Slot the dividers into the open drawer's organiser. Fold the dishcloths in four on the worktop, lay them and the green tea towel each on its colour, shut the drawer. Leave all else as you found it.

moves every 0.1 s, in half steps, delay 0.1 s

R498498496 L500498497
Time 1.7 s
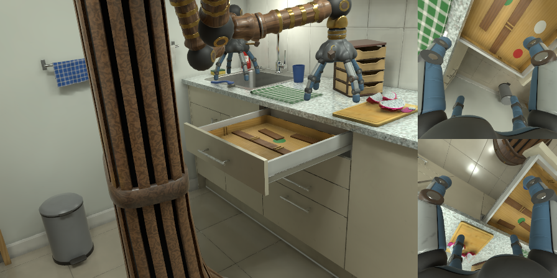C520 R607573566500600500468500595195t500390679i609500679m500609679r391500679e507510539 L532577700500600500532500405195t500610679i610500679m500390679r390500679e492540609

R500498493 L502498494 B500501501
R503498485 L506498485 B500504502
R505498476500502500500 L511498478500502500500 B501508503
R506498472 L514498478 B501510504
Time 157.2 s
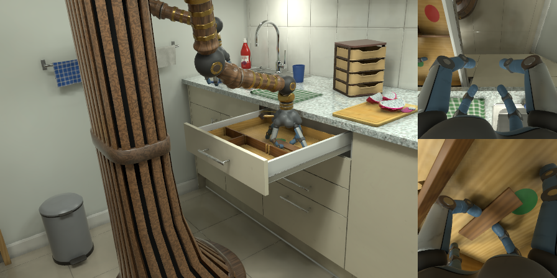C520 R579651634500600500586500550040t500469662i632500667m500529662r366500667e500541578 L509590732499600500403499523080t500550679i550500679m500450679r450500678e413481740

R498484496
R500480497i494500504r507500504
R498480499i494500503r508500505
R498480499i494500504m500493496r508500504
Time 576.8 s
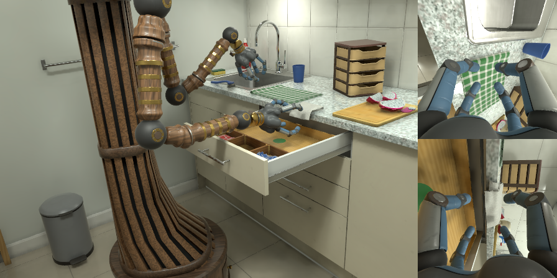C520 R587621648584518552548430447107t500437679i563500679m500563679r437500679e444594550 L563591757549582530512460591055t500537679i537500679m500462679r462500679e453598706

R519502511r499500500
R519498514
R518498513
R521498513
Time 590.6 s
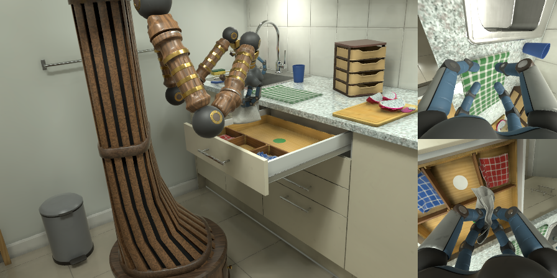C520 R534599640491595530546477586006t500486676i511502674m501512674r490496674e496583539 L563591757549582530512460591055t500537679i537500679m500462679r462500679e453598706

R463524493497478500500e537456450
R472524494497482500500e538456458
R476526495497486500500e525466469
R481530496498490499500e506484482
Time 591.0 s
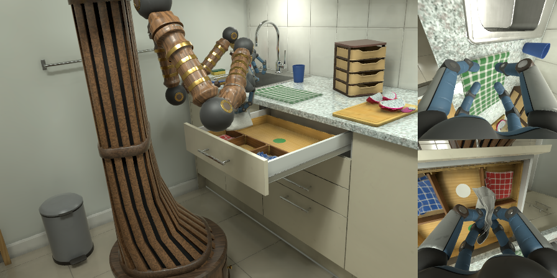C520 R525605638487596526532479593006t500486676i511502674m501512674r490496674e503573527 L563591757549582530512460591055t500537679i537500679m500462679r462500679e453598706

R485530497500494500500t500520486i472498479m499471478r528504479
R488528496500494500500t500517489i476498483m499474482r524504483
R492524497t500515491i479498486m499478485r521504486
R493520500498496499500t500509494i486498492m499485491r513504492
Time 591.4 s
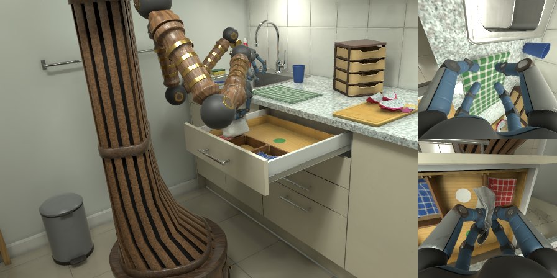C520 R522611637486596524526480594006t500486676i511502674m501512674r490496674e503571524 L563591757549582530512460591055t500537679i537500679m500462679r462500679e453598706

R493514500t500508496i489498494m499487493r511504494
R496510499t500508495i488498493
Rt500509495
Rr512504493
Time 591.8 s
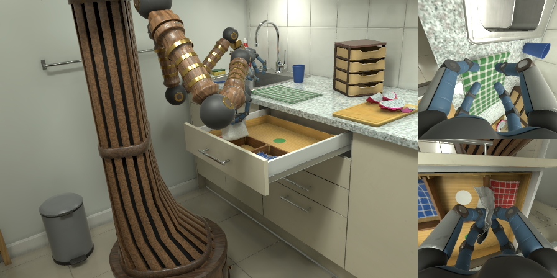C520 R521615637486596523524481595008t500485676i511502675m501512675r489496675e502571523 L563591757549582530512460591055t500537679i537500679m500462679r462500679e453598706

hold
hold
hold
hold
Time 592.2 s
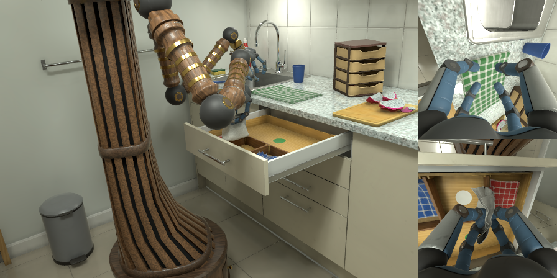C520 R521615637486596523524481595008t500485676i511502675m501512675r489496675e502571523 L563591757549582530512460591055t500537679i537500679m500462679r462500679e453598706

Rm499486492
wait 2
R497502500
R497504500
R498506499
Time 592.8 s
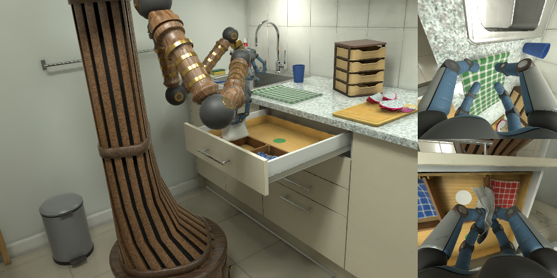C520 R521616637486596523524481595008t500485676i511502675m501512675r489496675e502571523 L563591757549582530512460591055t500537679i537500679m500462679r462500679e453598706

R498510499502500501500
R497516498
R497520498
R497524498503500500500
